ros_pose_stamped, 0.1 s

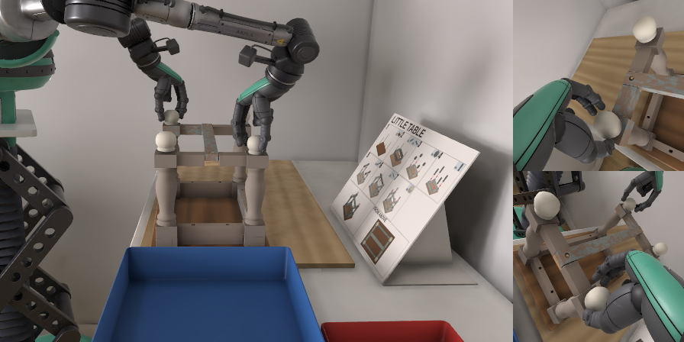R 441 -437 247, 0 -1 -100, -22 97 -1, 43, tips 15 18 125, 24 76 125, 6 76 125, -10 40 65, -21 39 60. L 375 -100 248, 0 1 -100, -85 -53 0, 44, tips 15 -17 124, 24 -76 126, 6 -76 125, -10 -40 66, -21 -39 59. Base. Camera 25 -1293 459, 43 86 -27, 90 -44 4
right_pose: {position: {x: 0.4408, y: -0.4373, z: 0.2470}, orientation: {x: -0.112, y: 0.994, z: -0.005, w: 0.001}}
right_gripper: {position: 0.0433}
right_thumb: {thumb_x: 0.0150, thumb_y: 0.0178, thumb_z: 0.1245}
right_index: {index_x: 0.0235, index_y: 0.0758, index_z: 0.1254}
right_middle: {middle_x: 0.0063, middle_y: 0.0763, middle_z: 0.1250}
right_ring: {ring_x: -0.0098, ring_y: 0.0397, ring_z: 0.0654}
right_little: {little_x: -0.0211, little_y: 0.0388, little_z: 0.0600}
left_pose: {position: {x: 0.3750, y: -0.1000, z: 0.2483}, orientation: {x: -0.873, y: 0.487, z: 0.003, w: 0.002}}
left_gripper: {position: 0.0439}
left_thumb: {thumb_x: 0.0150, thumb_y: -0.0171, thumb_z: 0.1244}
left_index: {index_x: 0.0242, index_y: -0.0764, index_z: 0.1258}
left_middle: {middle_x: 0.0063, middle_y: -0.0756, middle_z: 0.1249}
left_ring: {ring_x: -0.0096, ring_y: -0.0400, ring_z: 0.0661}
left_little: {little_x: -0.0214, little_y: -0.0390, little_z: 0.0591}
base: {forward: 0.0000, left: 0.0000, turn_left: 0.000}

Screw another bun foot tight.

right_pose: {position: {x: 0.4421, y: -0.4379, z: 0.2472}, orientation: {x: -0.112, y: 0.994, z: -0.005, w: 0.001}}
right_gripper: {position: 0.0405}
right_thumb: {thumb_x: 0.0149, thumb_y: 0.0207, thumb_z: 0.1245}
right_index: {index_x: 0.0235, index_y: 0.0728, index_z: 0.1254}
right_middle: {middle_x: 0.0063, middle_y: 0.0738, middle_z: 0.1249}
right_ring: {ring_x: -0.0098, ring_y: 0.0400, ring_z: 0.0654}
right_little: {little_x: -0.0208, little_y: 0.0387, little_z: 0.0600}
left_pose: {position: {x: 0.3752, y: -0.1011, z: 0.2482}, orientation: {x: -0.873, y: 0.487, z: 0.001, w: -0.001}}
left_gripper: {position: 0.0416}
left_thumb: {thumb_x: 0.0150, thumb_y: -0.0181, thumb_z: 0.1243}
left_index: {index_x: 0.0242, index_y: -0.0733, index_z: 0.1253}
left_middle: {middle_x: 0.0063, middle_y: -0.0732, middle_z: 0.1249}
left_ring: {ring_x: -0.0097, ring_y: -0.0398, ring_z: 0.0658}
left_little: {little_x: -0.0213, little_y: -0.0391, little_z: 0.0589}
base: {forward: 0.0000, left: 0.0001, turn_left: 0.000}
